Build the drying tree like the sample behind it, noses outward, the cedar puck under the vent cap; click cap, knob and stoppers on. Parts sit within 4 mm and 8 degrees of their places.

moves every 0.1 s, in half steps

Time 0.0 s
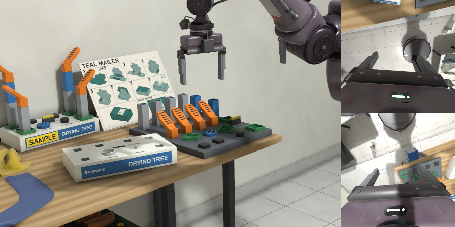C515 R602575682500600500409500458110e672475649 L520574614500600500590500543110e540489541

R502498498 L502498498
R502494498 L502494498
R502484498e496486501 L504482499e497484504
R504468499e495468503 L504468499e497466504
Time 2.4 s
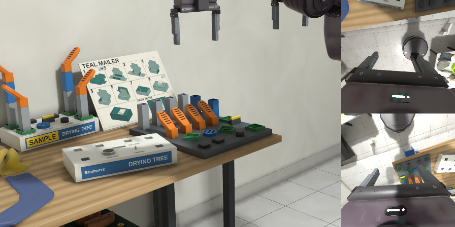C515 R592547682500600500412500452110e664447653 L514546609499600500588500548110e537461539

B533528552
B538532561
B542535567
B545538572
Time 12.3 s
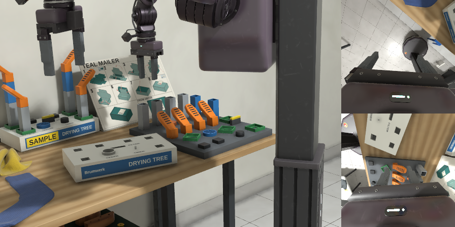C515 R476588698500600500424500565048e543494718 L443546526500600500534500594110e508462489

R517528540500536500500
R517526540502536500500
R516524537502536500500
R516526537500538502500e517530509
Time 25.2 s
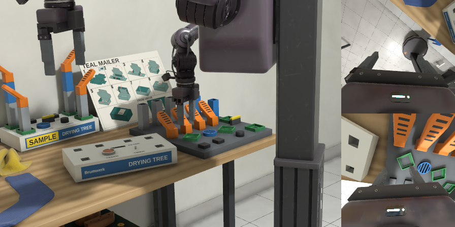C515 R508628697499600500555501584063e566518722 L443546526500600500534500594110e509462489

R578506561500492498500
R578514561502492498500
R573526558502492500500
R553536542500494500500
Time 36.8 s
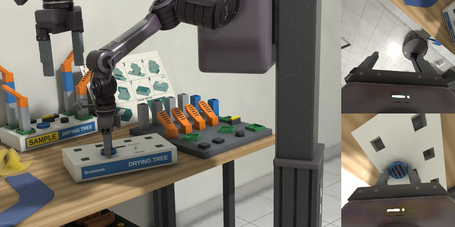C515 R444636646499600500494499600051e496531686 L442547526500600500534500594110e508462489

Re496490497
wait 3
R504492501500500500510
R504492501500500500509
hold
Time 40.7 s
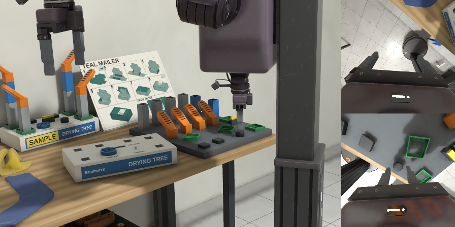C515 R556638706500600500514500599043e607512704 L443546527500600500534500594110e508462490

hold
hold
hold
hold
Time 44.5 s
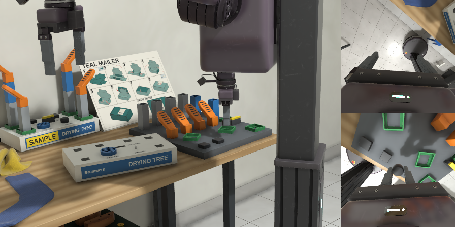C515 R541631697500600500514500599031e598512711 L443546526500600500534500594110e508462489

R415478450
R414482448
R416486448
R416486448
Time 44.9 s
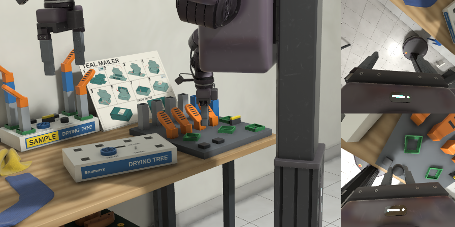C515 R524627687500600500514500599031e579519719 L443546527500600500534500594110e508462489

R414484448
R414484448e379518509
R416486448e378512498
R415486450e384508489
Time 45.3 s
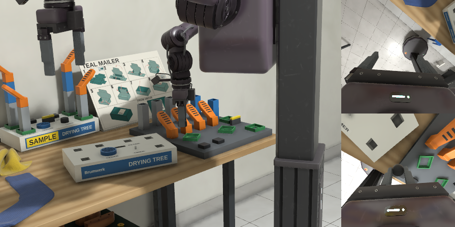C515 R502624675500600500514500599031e553523722 L443546526500600500534500594110e509462489

R416484448
R416484448
R414488448
R413492450
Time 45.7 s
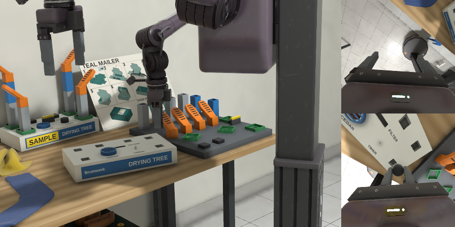C515 R482621663500600500514500599031e529525716 L443546526500600500534500594110e509462489

R415502450
R419514451
R443530465
R465538480
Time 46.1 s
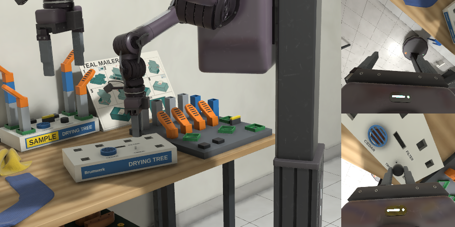C515 R466626654501600500514500599031e513528706 L443546526500600500534500594110e509462489

R487532492
R498522500
hold
R504502501
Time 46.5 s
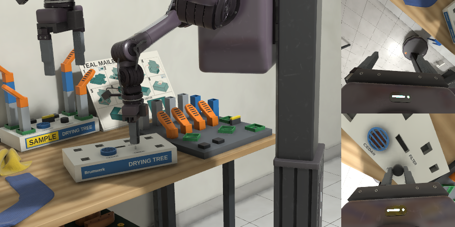C515 R465630654500600500514500599031e511531703 L443546526500600500534500594110e509462489

hold
hold
hold
hold
R504498503
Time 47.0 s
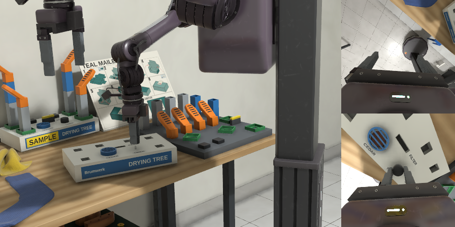C515 R465630653500600500514500599031e511531703 L443546526500600500534500594110e509462489

R503498505
hold
hold
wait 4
R502506500
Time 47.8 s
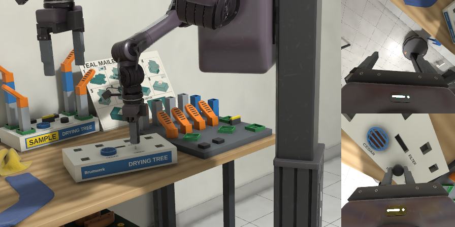C515 R465630654500600500514500599031e511531704 L443546526500600500534500594110e509462489

R502514500
R504516501
R502514500
R502508500
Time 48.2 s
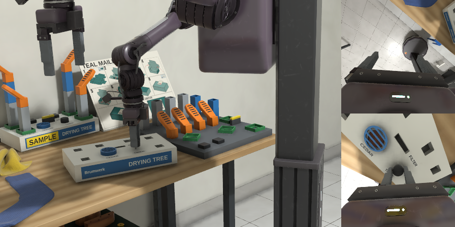C515 R465633654500600500514500599031e511533703 L443546526500600500534500594110e509462489

hold
hold
R502510500
R502520500
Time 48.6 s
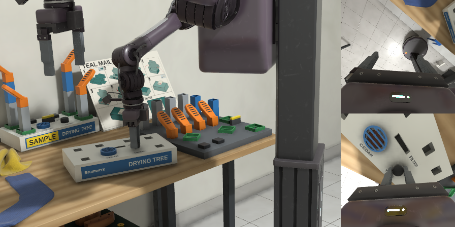C515 R465634654500600500514500599031e511533703 L443546526500600500534500594110e509462489

R502522500e493504493
R502526500
hold
R502526502
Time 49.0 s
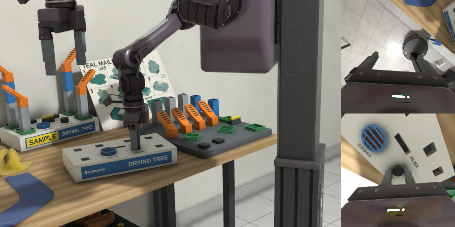C515 R465636654499600500514500599031e510533702 L444546526500600500534500594110e508462489

hold
hold
R504512501
R504502501
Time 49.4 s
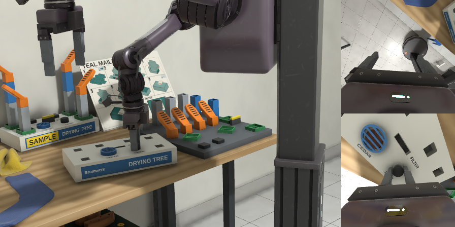C515 R465636654500600500514500599031e510533702 L443546526500600500534500594110e508462489

R504496501
R502492500
hold
hold
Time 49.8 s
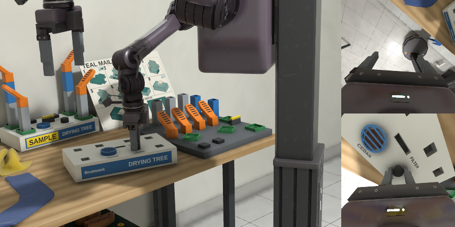C515 R465636654500600500514500599031e510533702 L443546526500600500534500594110e509462489

hold
hold
R502492500500500500510
hold
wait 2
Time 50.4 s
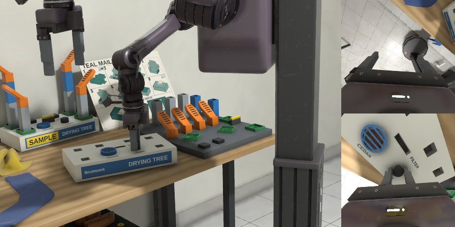C515 R465636654500600500514500599032e510533702 L443546526500600500534500594110e509462489

hold
hold
R506496501
R508476503500504500500
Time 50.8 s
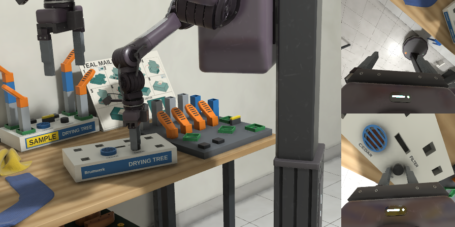C515 R465635654500600500514500599041e510533703 L443546526500600500534500594110e509462489

R515456507500510500500
R545450518500518500500
R578456532500524500500
R595474539500528500500
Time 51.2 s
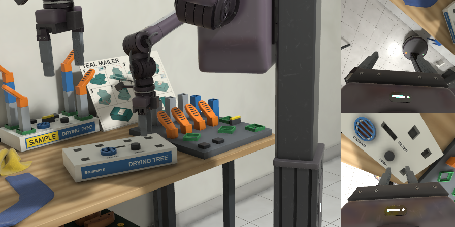C515 R477624659500600500529500596041e519528710 L443546526500600500534500594110e509462489

R598490542500530500500
R598502542500532500500
R598508540500534500500
R598512540500532498500
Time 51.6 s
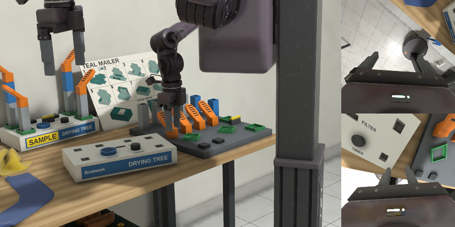C515 R499625668499600500552500585041e540527719 L443546526500600500534500594110e509462489

R598516540500532498500
R595526537500530500500
R587536536500528500500
R564542528500522500500
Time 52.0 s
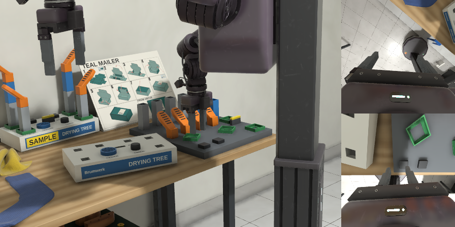C515 R517630675500600500569500573041e563525722 L443546526500600500534500594110e509462489

R540544517500516500500
R519536507500510500500
R506524501
R502512498500502500500
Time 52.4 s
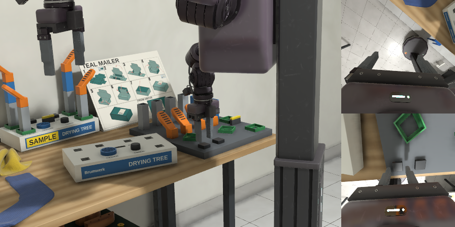C515 R522639678500600500574499567041e566526721 L443546527500600500534500594110e508462489

hold
hold
hold
hold
hold
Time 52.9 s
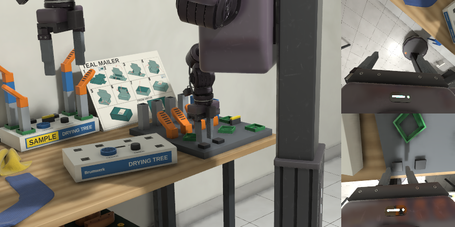C515 R522639678500600500575500566041e566526721 L443546526500600500534500594110e509462489

R498500498
R498500498
hold
hold
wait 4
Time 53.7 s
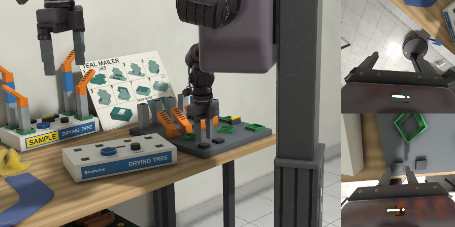C515 R522639677500600500575500566041e566526721 L443546526500600500534500594110e509462489

R502512500
R502524500e484506501
R502526498e484508501
R500522500e486506501
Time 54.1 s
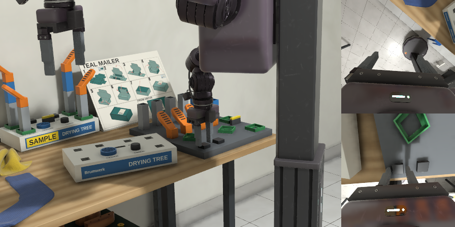C515 R522643677500600500575500566041e563528721 L443546526500600500534500594110e508462489

hold
hold
R502500498
R502500498500500500460
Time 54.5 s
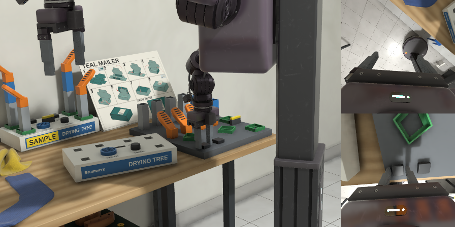C515 R522645677500600500575500566041e562528721 L443546526500600500534500594110e509462489

hold
hold
hold
hold
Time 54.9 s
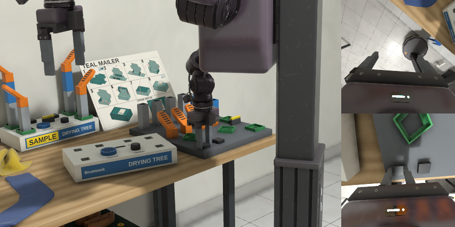C515 R522645677500600500575500566031e562528721 L443546526500600500534500594110e508462489

hold
R500486500
R500462500
R488442498
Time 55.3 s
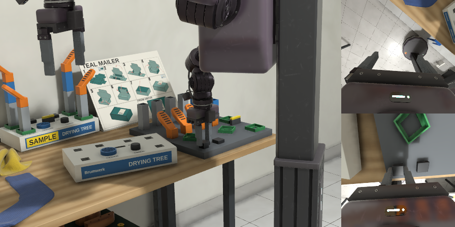C515 R522641678500600500575500566031e564527721 L443546527500600500534500594110e508462489

R465432494500504500500
R439438491500508500500
R417458487500508500500
R405476487500508500500
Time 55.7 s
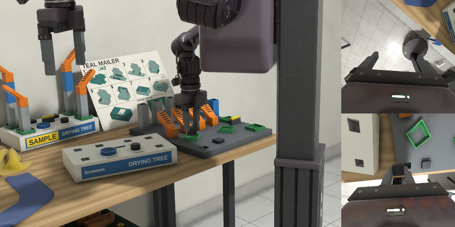C515 R509629676500600500578500563031e557525722 L443546526500600500534500594110e508462489

R401482486500510500500
R403484485500510500500e406502483
R403486485500510500500
R403486487502510500500
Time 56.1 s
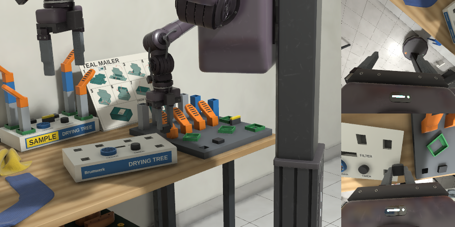C515 R486625673500600500582500557031e536527718 L443546526500600500534500594110e509462489

R403484487502510502500
R403484487500510502500
R403486487500510500500
R403488487500510500500
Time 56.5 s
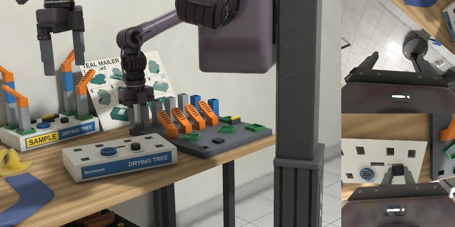C515 R464622670501600500587499550031e519528710 L443546526500600500534500594110e509462489

R401490486500510502500
R403496487500510502500
R405508487500508502500
R421522490502506502500
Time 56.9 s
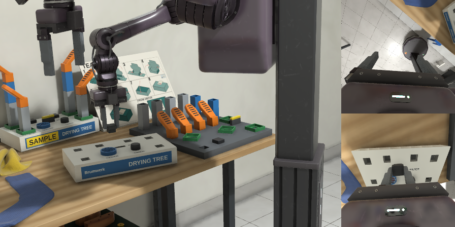C515 R442622667501600499590500544031e504529698 L443546526500600500534500594110e509462489

R448536495502506502500
R472536499
R491528503500502500500
R502516502
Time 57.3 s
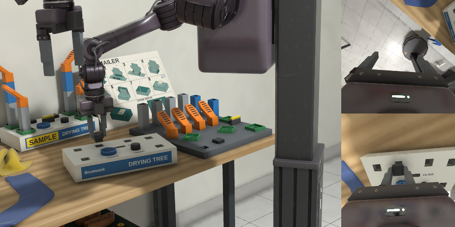C515 R433629666501600500591499541031e498532689 L443546526500600500534500594110e509462489

hold
hold
hold
hold
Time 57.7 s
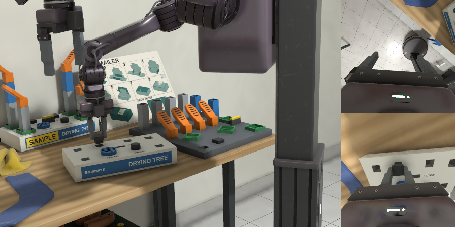C515 R434630666500600500591500541031e498533688 L443546526500600500534500594110e509462489

R504498503
R506498503
hold
hold
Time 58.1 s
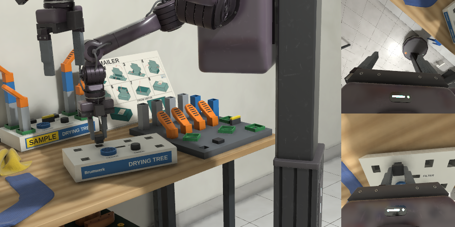C515 R434630666500600500591499541031e498533689 L443546526500600500534500594110e509462489

hold
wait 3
R504506501
R504512501
R504516501
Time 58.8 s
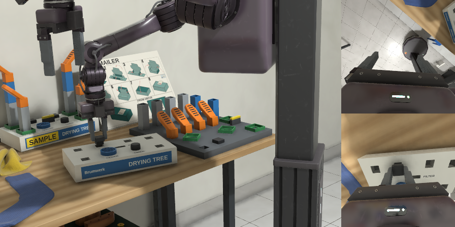C515 R434631666501600500591499541031e498533688 L443546526500600500534500594110e509462489

R502516500
R504520501
R504524501
R504526501
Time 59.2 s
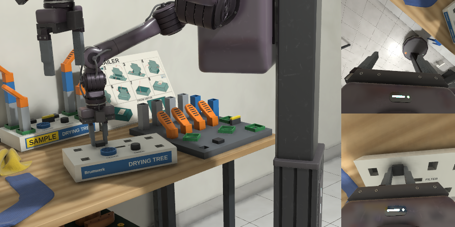C515 R434636666501600500591499541031e498536687 L443546526500600500534500594110e509462489

R502530500
R504532501
hold
hold
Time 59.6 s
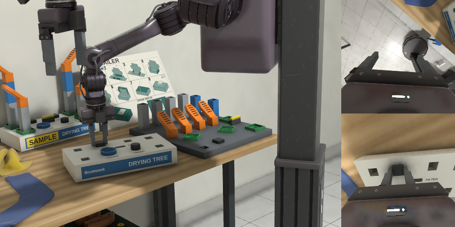C515 R434636666500600500591500541031e497536685 L444546526500600500534500594110e508462489

R504532501
R504530501
R504516501e500500500
R504502501
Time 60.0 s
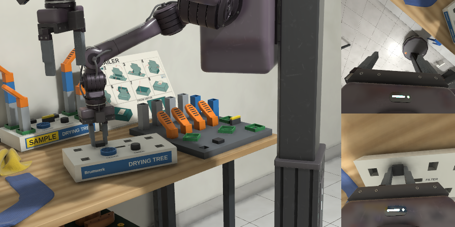C515 R434636666500600500591500541031e497535686 L443546526500600500534500594110e508462490

R502496500
R502494500
R502492500
hold
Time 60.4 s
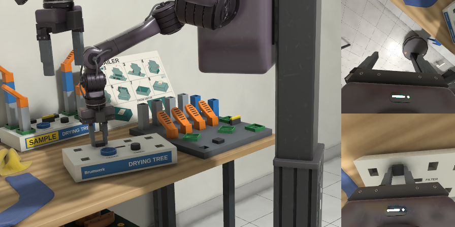C515 R434636666501600500591499541031e497535687 L443546526500600500534500594110e509462489

hold
hold
R502492500500500502510
hold
hold
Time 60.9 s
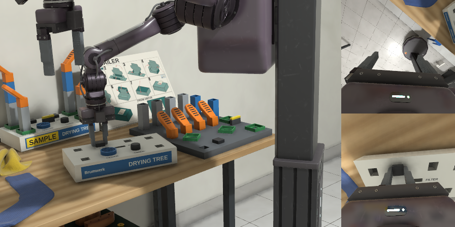C515 R434636666500600500591500541031e497535687 L443546526500600500534500594110e509462489

hold
hold
hold
R508490501
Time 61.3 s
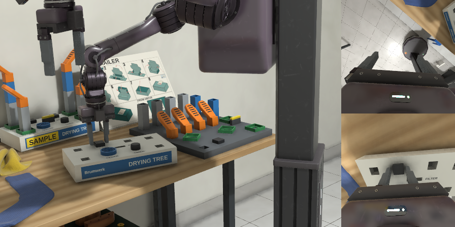C515 R434635666500600500591500541041e498534688 L443546526500600500534500594110e509462489

R513468504
R533454510500496500500
R564452516500494500500
R590464520500494500503
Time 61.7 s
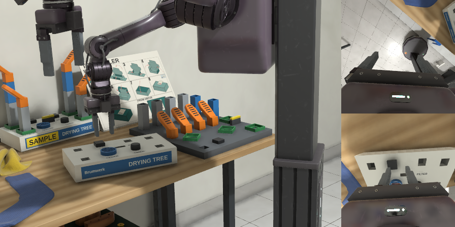C515 R441626667500600500590500543041e504530697 L443546526500600500534500594110e509462489

R597480524500492500500
R599492524498492498500
R600500522498492498500
R600504522500492500500
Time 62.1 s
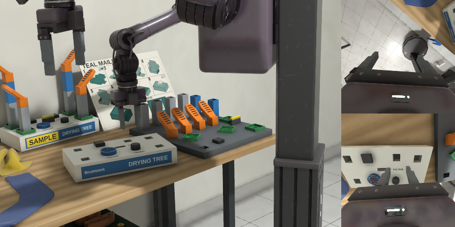C515 R463624673500600500588500548044e520528711 L443546526500600500534500594110e509462489

R600504522500492500500e571490537
R602504522500492498500
R599504524500490498500
R599504524500490500500
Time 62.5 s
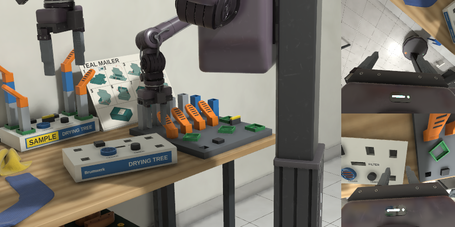C515 R485625678500600501584500554044e538526719 L443546526500600500534500594110e509462489

R599504524500492500500
R599504524498492500500
R600504522498492500500
R598504522500492500500
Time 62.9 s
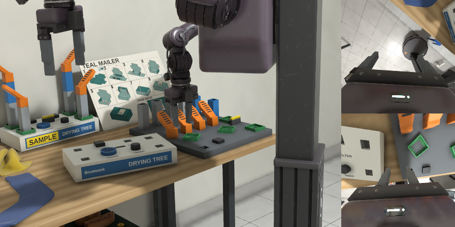C515 R507626683500600500580500559044e560523722 L443546526500600500534500594110e509462489

R598508522500492500500
R598518522500492500500
R594528521500492500500
R578536518500494498500
